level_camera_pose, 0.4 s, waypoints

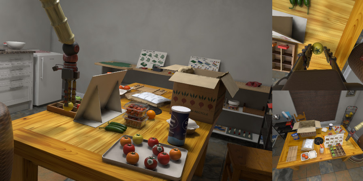R -313 377 1234, 1 100 -1, -15 -1 -99, 46. Base. Camera 1302, 2 22 97, 99 -11 0
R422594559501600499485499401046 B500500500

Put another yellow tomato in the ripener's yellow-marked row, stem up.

R416594597500600499473499404044
